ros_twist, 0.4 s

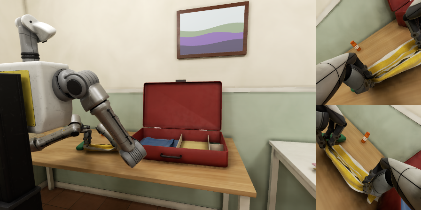R 510 -94 67, 7 3 -100, 91 41 8, 0, tips 17 39 134, 25 51 135, 4 49 134, -11 51 131. L 470 93 68, 7 1 -100, -97 -22 -7, 0, tips 16 -35 134, 25 -51 135, 9 -52 136, -11 -52 132. Base. Camera -507 -743 509, 95 29 -14, 29 -96 -2

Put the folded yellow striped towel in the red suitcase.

right_twist: {linear: {x: 0.045, y: 0.009, z: 0.079}, angular: {x: 0.02, y: -0.02, z: 0.00}}
right_gripper: {position: 0.000}
right_thumb: {thumb_x: 0.000, thumb_y: 0.000, thumb_z: 0.000}
right_index: {index_x: 0.000, index_y: 0.000, index_z: 0.000}
right_middle: {middle_x: 0.000, middle_y: 0.000, middle_z: 0.000}
right_ring: {ring_x: 0.000, ring_y: 0.000, ring_z: 0.000}
left_twist: {linear: {x: 0.045, y: 0.013, z: 0.079}, angular: {x: 0.02, y: -0.06, z: 0.00}}
left_gripper: {position: 0.000}
left_thumb: {thumb_x: 0.000, thumb_y: 0.000, thumb_z: 0.000}
left_index: {index_x: 0.000, index_y: 0.000, index_z: 0.000}
left_middle: {middle_x: 0.000, middle_y: 0.000, middle_z: 0.000}
left_ring: {ring_x: 0.000, ring_y: 0.000, ring_z: 0.000}
cmd_vel: {linear: {x: 0.000, y: 0.000}, angular: {z: 0.000}}
